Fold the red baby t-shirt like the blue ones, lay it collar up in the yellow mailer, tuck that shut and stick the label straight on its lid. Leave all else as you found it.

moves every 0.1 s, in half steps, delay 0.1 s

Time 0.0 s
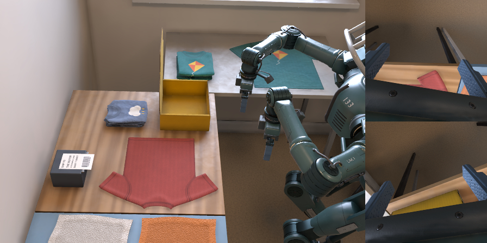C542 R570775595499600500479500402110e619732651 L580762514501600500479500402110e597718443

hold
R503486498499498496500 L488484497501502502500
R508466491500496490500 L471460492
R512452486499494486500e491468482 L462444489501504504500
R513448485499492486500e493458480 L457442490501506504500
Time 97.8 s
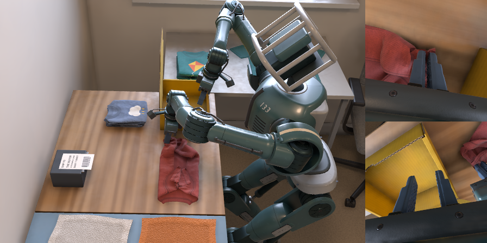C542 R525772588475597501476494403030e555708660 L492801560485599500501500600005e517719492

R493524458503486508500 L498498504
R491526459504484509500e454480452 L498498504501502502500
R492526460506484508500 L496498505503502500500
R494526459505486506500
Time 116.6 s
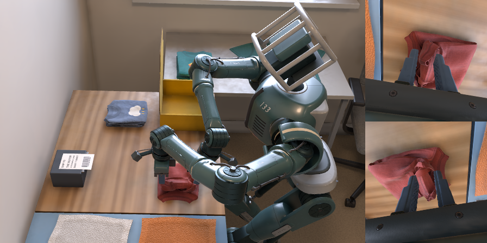C542 R519784499475597507497507400026e524717569 L490785498500599510502490599026e535718435

R500500500 L500500500
hold
R499500508499500498518 L502498499500494500524
R496500521498498497500 L504496495500482497500
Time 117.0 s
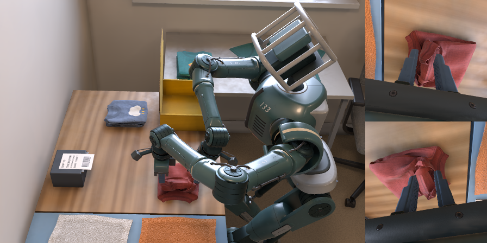C542 R519784500476597507497506400026e523717569 L490785498500599510500490599028e536718435

R493500533496496495500 L507492492502474496500
R492500536495496494500 L507490492502470496500
R492500536495498494500 L508490491503470498500
R494498535496498495500 L508492491503470498500
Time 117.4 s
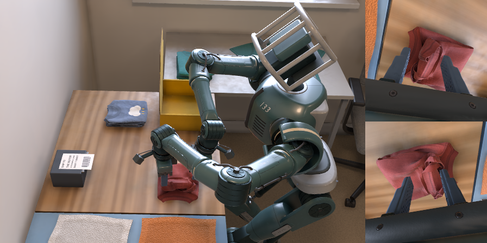C542 R517784507479598503499503400044e520717579 L491783496500599512479488597050e538717433

R494498535496496495500 L507492492502472496500
R492500536496496495500 L507490492502472496500
R491502532498498494500 L507492492502470496516e512490493
R491506524 L509498496504468495500
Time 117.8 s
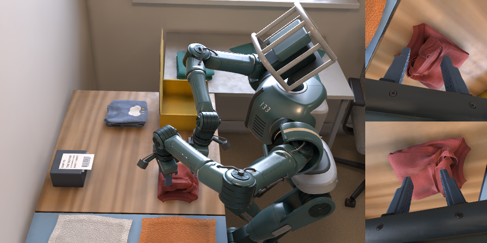C542 R515784514483599500502501400044e518718588 L493781495500599514458488590055e540716431

R490510520500500497500 L510500497502466493500
R487510520500498497500 L510502497502464493500
R487510520 L512502499502466493500
R489510518500500497500 L512502499502466493500
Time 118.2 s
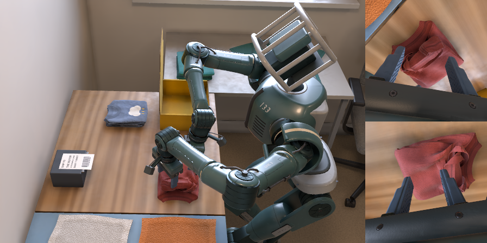C542 R513786519485599500502500400044e517719592 L495782494501599516436489576066e542716429

R489510518 L510502497501466494500
R489510518500500497500 L510502497502466496500
R489510518 L512502499504466495500
R489510518500500497500 L512502499502466493500
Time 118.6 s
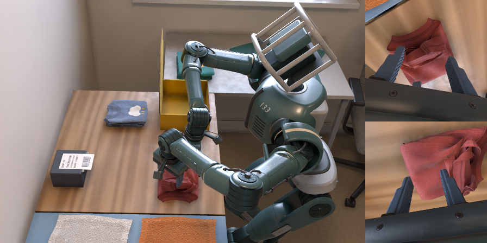C542 R511788522486599500502501400044e516721596 L498782494501598518419491557066e544716427

R489510518 L510502500502466493500
R489510518500498497500 L510502500502466493500e509492496
R489510518 L510500497502466493500
R489512518499500498500 L510500497501466494500
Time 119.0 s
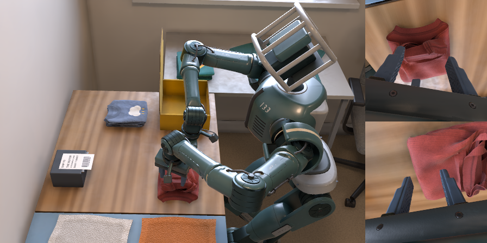C542 R508790526488599500503501400044e516722600 L500782494501598519406494535066e546715426

R487510520500500497500 L510502497501466494500
R487510520500500497500 L512502499502466493500
R491508514 L509502498504472495500
hold
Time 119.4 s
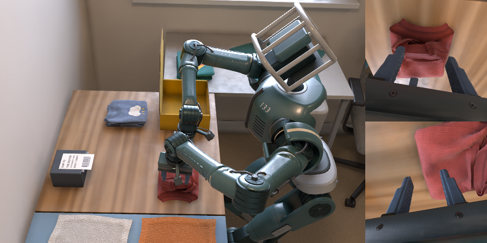C542 R506792530490599500503500400044e516724604 L502783493501598521401498511066e548715425

hold
R500500500
hold
R500504500499500498490
R498510497496500498500
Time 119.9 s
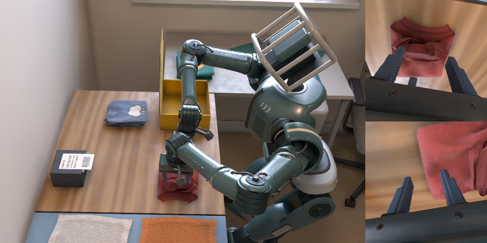C542 R506793530490599500503500400040e516724604 L502783493500598521401498510066e548715425

R495516496495498496500
R495518496493498498500
R495518496493500498500
R496518495493500498500
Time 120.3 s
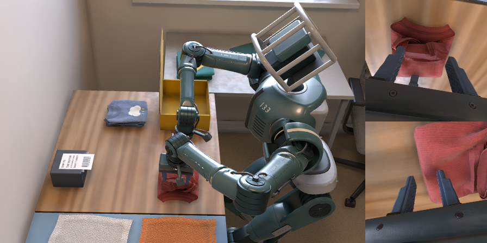C542 R505796530492600495504496400034e515728606 L502783493501598521401498510066e548715425

R496520495
R499522498
R500524500499500498500
R500524500
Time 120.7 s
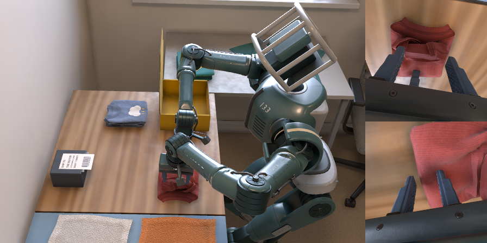C542 R504801529493600493504494400034e515731606 L502783493501598521401498510066e548715425

R500518500
hold
R500502500
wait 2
R500502500
hold
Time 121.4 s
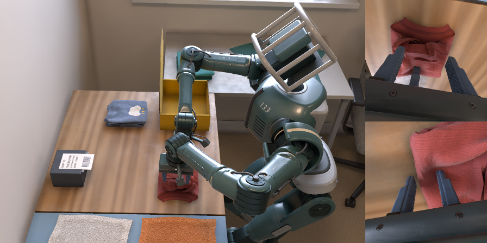C542 R504803529493600493504493400034e515732606 L502783493501598521401498510066e548715425

R500504500
hold
hold
R500502500
hold
R500504500
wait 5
R500502500500500500496
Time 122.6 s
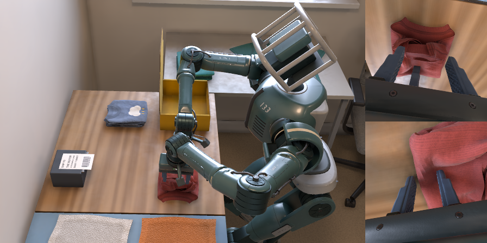C542 R504804529493600493504493400034e515732606 L502783493501598521401498510066e548715425

R499504498
R500504497500500500495
R500504497
R500504497503500500495
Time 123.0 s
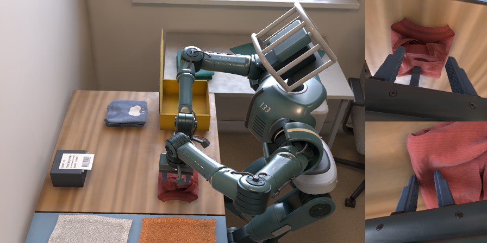C542 R504804528493599492504493400026e515732606 L502783493500598521401498510066e548715425

R499504496
R499504498502500499496
R500504497
R500504497500500500495
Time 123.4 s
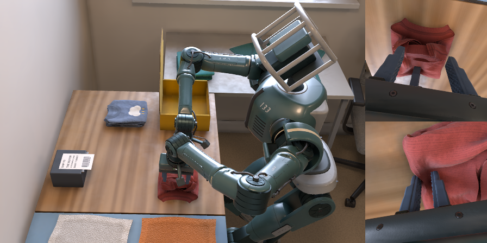C542 R504804528493600493504493400017e515733604 L502783493500598521401498510066e548715425

R499504496
R499504496501500502496
hold
R500504497500500500497
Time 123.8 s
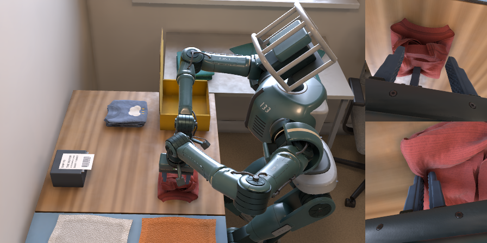C542 R504804527493599493504493400009e515732604 L502783493500598521401498510066e548715425

R499504496
R499504496
R499504496
hold
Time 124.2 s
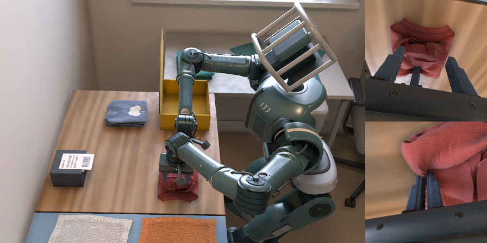C542 R504804526493599493504493400005e515733603 L502783493500598521401498510066e548715425

R500504497
hold
hold
hold
hold
R500502500
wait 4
R500504500486498501500 L502504509496498501496
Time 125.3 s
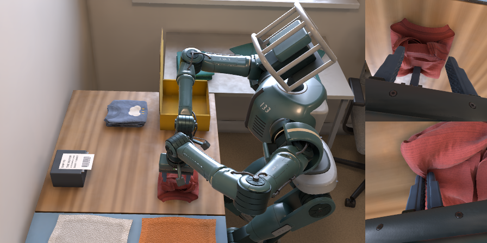C542 R504804526493599493504493400005e515733603 L502783493501598521401498510066e548715425

R500502500472498503500 L503508518493498500500
R500502500467498503500 L503508523493500500500
R500500500467498503500 L503510520493500500500
R500498500465496504500 L503510520492498499500
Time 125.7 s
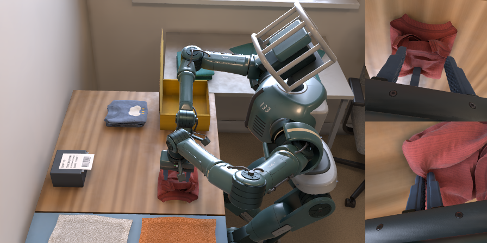C542 R504804526491596472506472404005e516736615 L503784497500599516400498510062e544713429

R500498500465496504500 L504510522492498499500
R500498500465498504500 L504510522493500500500
R500496500465498504500 L506510521493500500500
R501494502465498504500 L506508521493498500500
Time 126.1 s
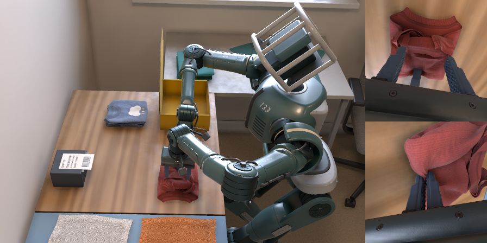C542 R504803526489585448509449414005e520743628 L504786502500599510400499509062e539711434

R501494502468498504500 L504510522493498500500
R500496500480498503500 L502514526
L502516529
L500518530
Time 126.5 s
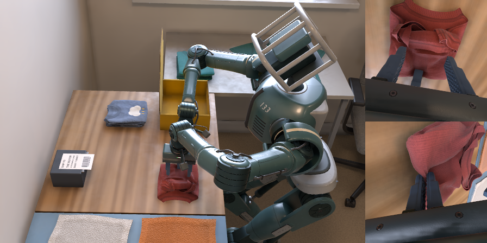C542 R504802526488576436512437423005e524748635 L504789507500600507400499508062e535710440

L501518532500500500500e479496531
L501518532
L502518529
L502526519
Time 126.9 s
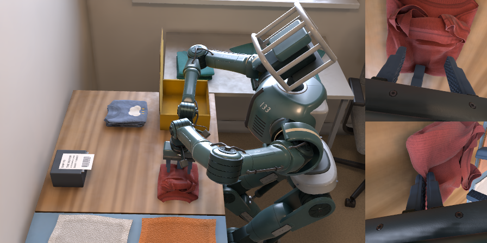C542 R504802526488576436512437423005e524748635 L505793514500600506400499508062e531710446

L502532509
L500536503
L500534503
L498520501
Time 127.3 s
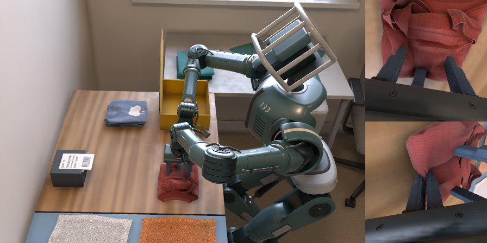C542 R504802526488576436512437423005e524748635 L505800515500600507400499508062e528713448

L500508500
hold
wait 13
L501500492
L501500484
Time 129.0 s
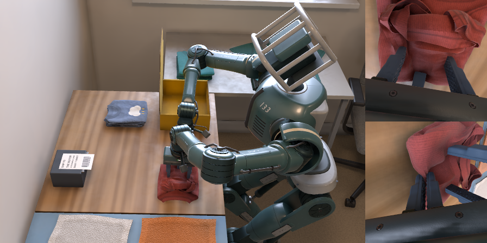C542 R504802526488576436512437423005e524748635 L505801515500600507400499508062e528714448

L498502481
L498502481
L500502480
L500500480
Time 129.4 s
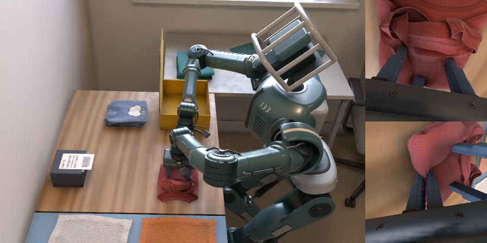C542 R504802526488576436512437423005e524748635 L505801511500600507400499508062e530714444

L499500483
L499500483
L500502480
L500502480
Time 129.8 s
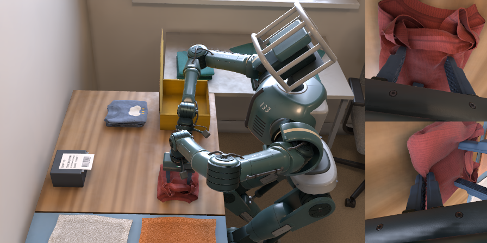C542 R504802526488576436512437423005e524748635 L505801507500600507400499508062e532715441

L498502481
L499500483
L499500483
L499500483
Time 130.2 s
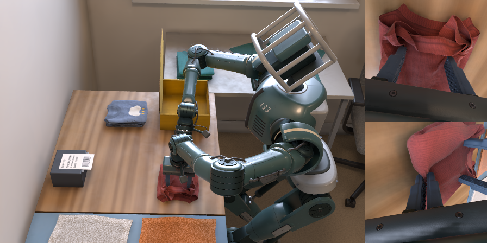C542 R504802526488576436512437423005e524748635 L505802503500600507400499508062e534715438

L498502481
L498502481
hold
L500500497500502500500
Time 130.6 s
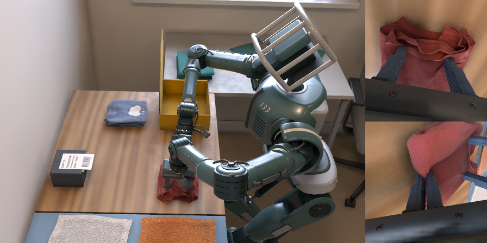C542 R504802526488576436512437423005e524748635 L504802499500600507400499508062e536716435

hold
hold
L500502493
L500502487
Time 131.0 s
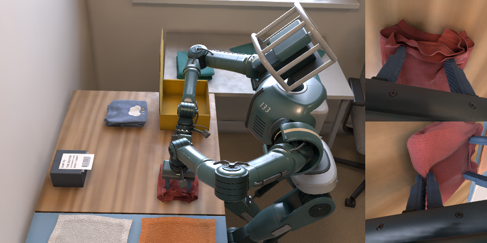C542 R504802526488576436512437423005e524748635 L504802499500600507400499509062e536716435

L501504484
L499504486
L499504486500498500500
L501504484
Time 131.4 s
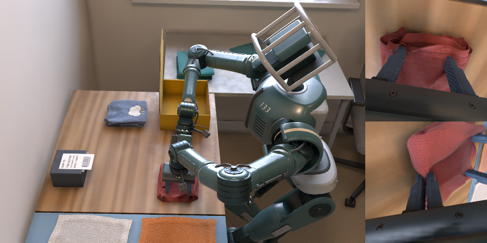C542 R504802526488576436512437423005e524748635 L504803496500600507400499509062e538717433

L501504484
L499502486
L499502486e507512490
L499502486e509518486
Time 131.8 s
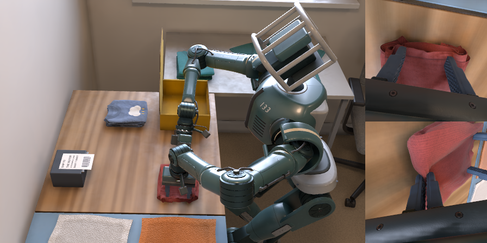C542 R504802526488576436512437423005e524748635 L504803493500600507400499508062e540718430

L500502487
L500502487
L500502487
L499502486
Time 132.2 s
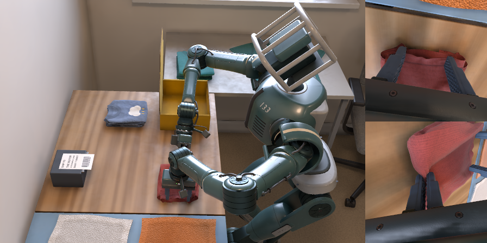C542 R504802526488576436512437423005e524748635 L504804490500600507400499508062e542720428

L499502486
L499502486
L499502486
L499502486
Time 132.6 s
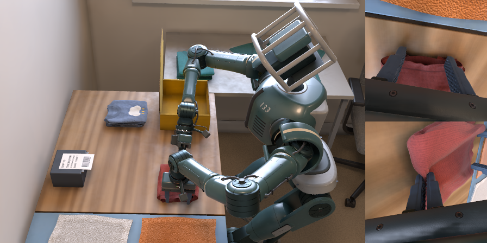C542 R504802526488576436512437423005e524748635 L504804487500600507400499508062e544721426

L500502487
L500502487e508510491
Le505510494
hold
